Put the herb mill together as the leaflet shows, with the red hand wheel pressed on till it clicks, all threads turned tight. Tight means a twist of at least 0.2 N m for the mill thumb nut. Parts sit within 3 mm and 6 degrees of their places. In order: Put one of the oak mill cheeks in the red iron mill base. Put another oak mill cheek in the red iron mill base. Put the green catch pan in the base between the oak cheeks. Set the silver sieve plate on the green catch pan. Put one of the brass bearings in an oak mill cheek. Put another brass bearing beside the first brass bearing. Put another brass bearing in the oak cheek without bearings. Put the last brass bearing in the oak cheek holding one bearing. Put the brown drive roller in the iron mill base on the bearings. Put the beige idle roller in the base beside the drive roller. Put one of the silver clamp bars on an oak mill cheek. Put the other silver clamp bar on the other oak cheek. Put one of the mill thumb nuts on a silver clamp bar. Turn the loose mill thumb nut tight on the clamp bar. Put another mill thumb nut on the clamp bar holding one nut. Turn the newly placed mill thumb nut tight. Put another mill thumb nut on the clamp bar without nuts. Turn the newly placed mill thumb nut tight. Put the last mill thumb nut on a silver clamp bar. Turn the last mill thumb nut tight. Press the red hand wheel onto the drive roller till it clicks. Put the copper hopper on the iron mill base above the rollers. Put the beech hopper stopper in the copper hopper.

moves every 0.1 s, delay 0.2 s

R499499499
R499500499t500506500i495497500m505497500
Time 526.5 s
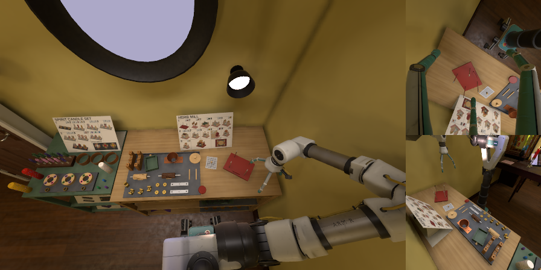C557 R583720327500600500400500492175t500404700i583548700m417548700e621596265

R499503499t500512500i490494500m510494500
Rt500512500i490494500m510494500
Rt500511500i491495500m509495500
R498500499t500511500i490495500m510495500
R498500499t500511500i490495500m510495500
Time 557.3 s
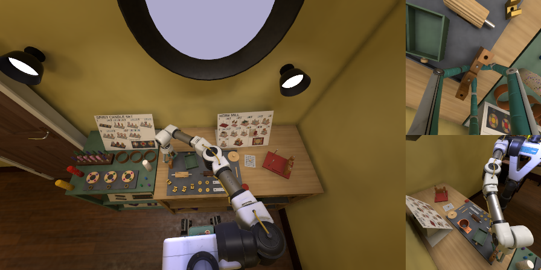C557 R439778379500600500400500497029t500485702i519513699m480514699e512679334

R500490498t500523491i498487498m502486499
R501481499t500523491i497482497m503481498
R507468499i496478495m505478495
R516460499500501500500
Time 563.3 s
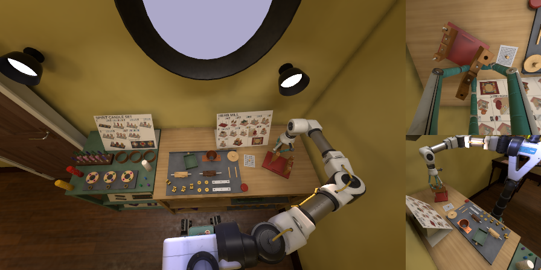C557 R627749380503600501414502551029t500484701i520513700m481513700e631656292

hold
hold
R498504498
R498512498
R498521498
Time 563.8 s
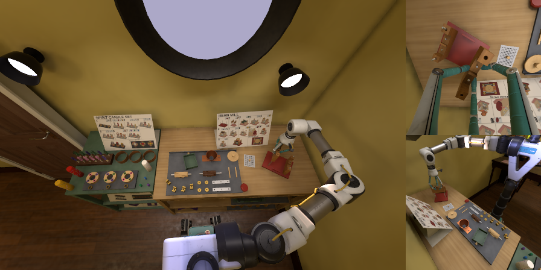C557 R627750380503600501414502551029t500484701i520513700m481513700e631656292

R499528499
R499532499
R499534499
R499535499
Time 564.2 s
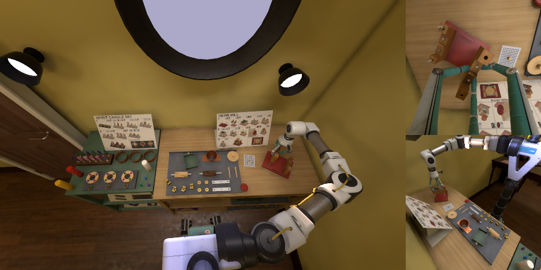C557 R627756380503600501414502551029t500484701i520513700m481513700e630658293

R499534499
R499531499
R499527499
R499521499
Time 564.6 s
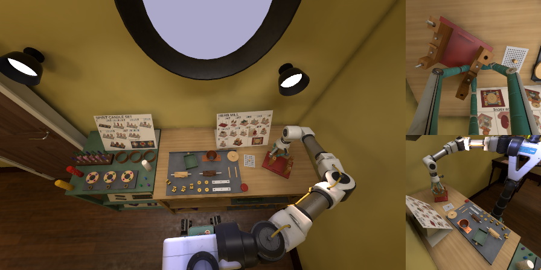C557 R627767380503600501414502551029t500484701i520512700m481513700e629662296

R499515499
R499509499
hold
hold
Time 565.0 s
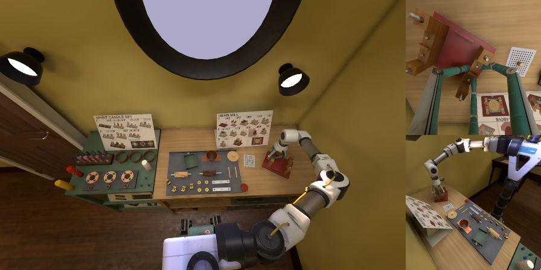C557 R627775380503600501414502551029t500484702i520512700m481513700e627665297

hold
Rt500487500i510506500m491505500
Rt500489499i514508500m486508500
Rt500491498i514508500
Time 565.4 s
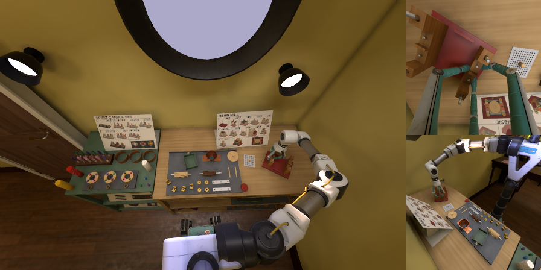C557 R627776381503600501414502551029t500484701i520512700m481513700e627666298

Rt500488499m491506500
Ri499499500m500499500
Rt500494500i495497500m503497500
Rm504496500
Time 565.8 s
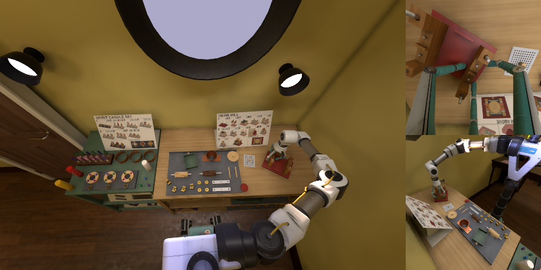C557 R627776381503600501414502551058t500472700i534520699m467520700e627666298

Rt500501500
Rt500501500
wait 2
R498490498
R497480498
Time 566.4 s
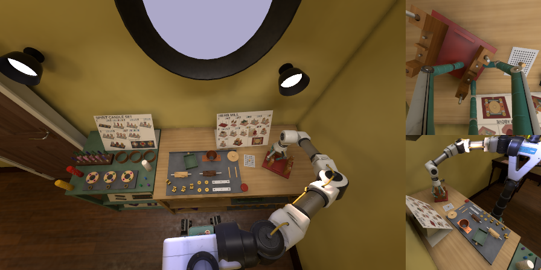C557 R627776380503600501414502551055t500466700i530517699m470517700e627666298

R492467498500498500500
R483461499500494500500e504484496
R467467500500483500500
R454479501499472500500
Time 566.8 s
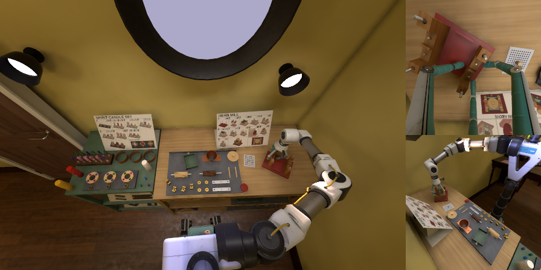C557 R626771380503600501414502550055t500466700i530517699m470517700e628664296

R449490501498463500500
R450496501498458500500
R454498501499456500500
R456499501499456500500
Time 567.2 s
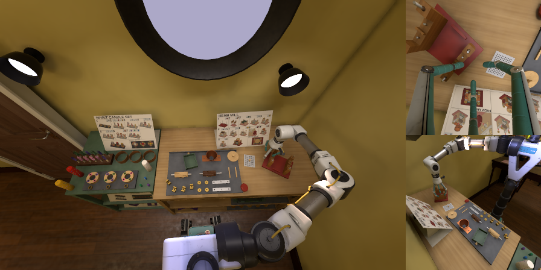C557 R614765381502600501403502524055t500466700i530517699m470517700e628660297

R457500500499456500500
R458500501499456499500
R457500501499455499500
R458500501499455500500e488500517
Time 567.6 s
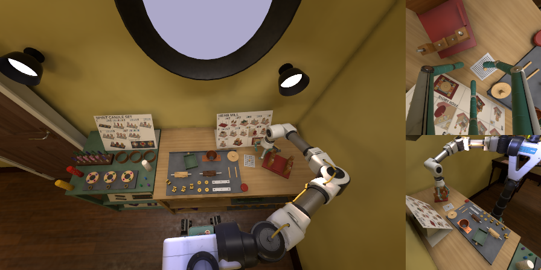C557 R601765382502600501403502477055t500466700i530517699m470517700e626661300

R457500501499455500500
R458499501499456500500
R458500500499456500500
R458499500499456500500
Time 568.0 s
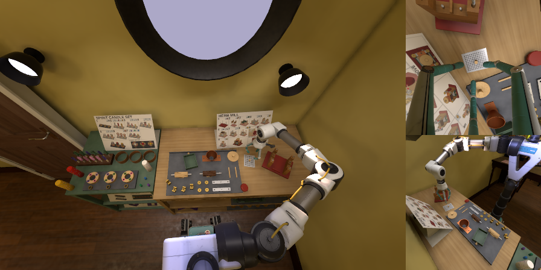C557 R588766382502600501424502435055t500466700i530517699m470517700e623661305

R458499501499455500500
R458499501499455500500
R458500501500455500500
R458500501500456500500
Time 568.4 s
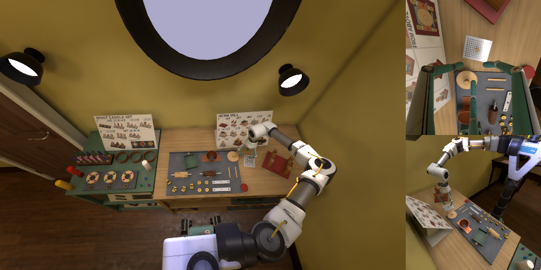C557 R576766383502600501462501407055t500466700i530517699m470517700e619662310

R458500501500456500500
R458500501499456500500e481502518
R458500501499455500500e480500519
R458500501499455500500
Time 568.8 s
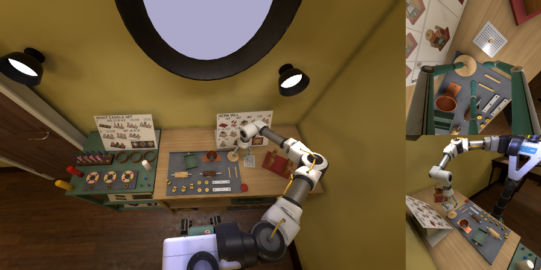C557 R563766384501600501508501400055t500466700i530517699m470517700e614663316

R458500501500455500500
R458499501500456500500
R458499500500456500500
R458499500500456500500
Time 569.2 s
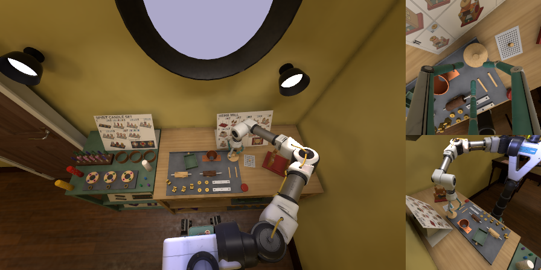C557 R551766384501600501554500416055t500466700i530517699m470517700e607662322

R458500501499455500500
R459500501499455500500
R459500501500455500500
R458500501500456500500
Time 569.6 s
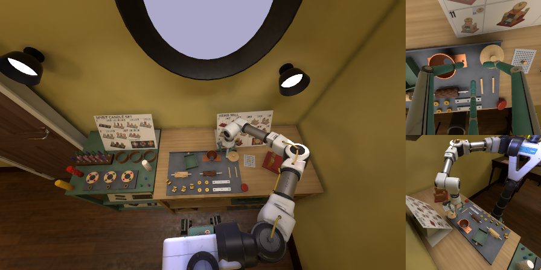C557 R538766385501600501586499449055t500466700i530517699m470517700e600663327

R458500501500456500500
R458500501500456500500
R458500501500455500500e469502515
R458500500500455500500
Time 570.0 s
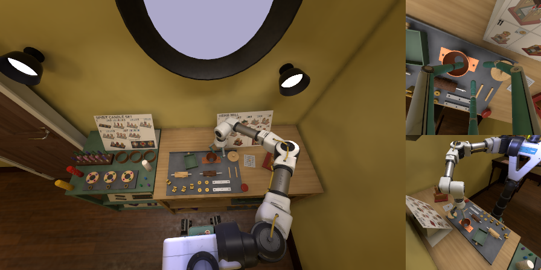C557 R526767386501600500600499494055t500466700i530517699m470517700e592665332

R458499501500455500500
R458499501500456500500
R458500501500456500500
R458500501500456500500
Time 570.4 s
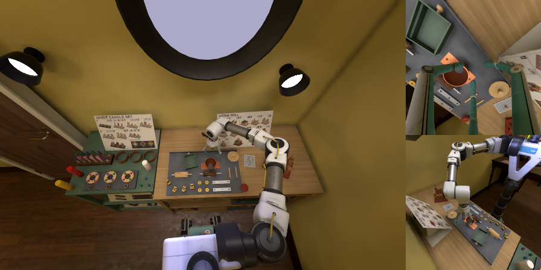C557 R514767386501600500591499541055t500466700i530517699m470517700e583665336

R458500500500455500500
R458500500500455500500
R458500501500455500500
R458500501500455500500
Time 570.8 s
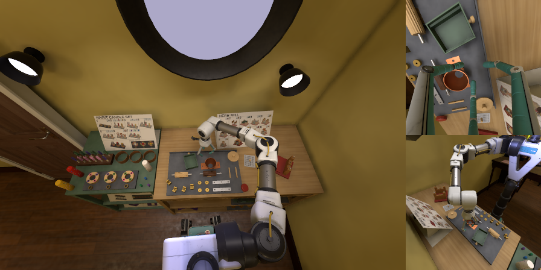C557 R503768387501600500567499574055t500466700i530517699m470517700e573667340

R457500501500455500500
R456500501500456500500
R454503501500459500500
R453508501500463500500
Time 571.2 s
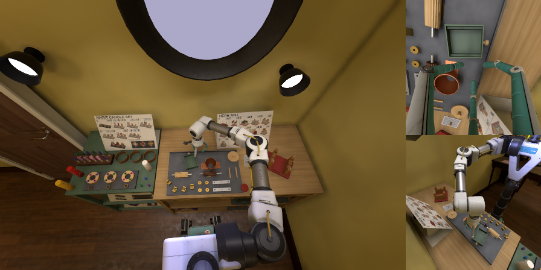C557 R489768388500600500520500598055t500466700i530517699m470517700e562668342

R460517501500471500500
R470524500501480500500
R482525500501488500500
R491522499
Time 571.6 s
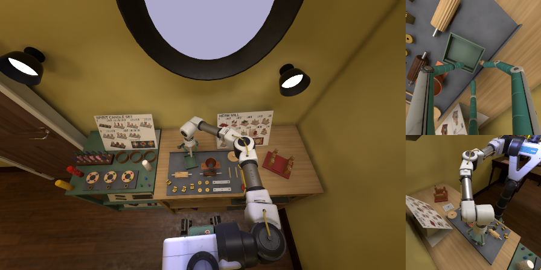C557 R477771388500600500485501599055t500466700i530517699m470517700e548671343

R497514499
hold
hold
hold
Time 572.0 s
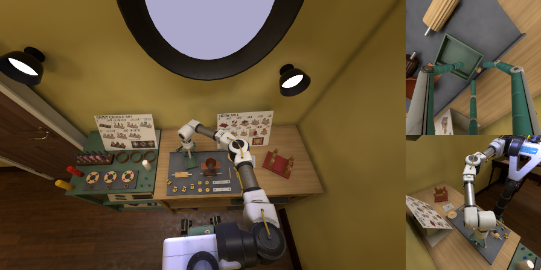C557 R473778389500600500475500597055t500466700i530517699m470517700e543676342

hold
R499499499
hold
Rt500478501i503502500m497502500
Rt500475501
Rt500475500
